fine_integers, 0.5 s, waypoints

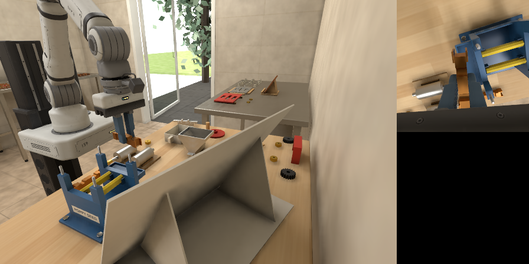R 555 -182 1022, 0 1 -100, -23 -97 -1, 14. Base. Camera 935 -554 1245, -39 83 -39, 91 41 -2
55535,-18192,102219,-31136,3649,-20,1446,0,0,0

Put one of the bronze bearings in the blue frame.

53766,-21889,99980,-31397,441,97,0,4,-1,0
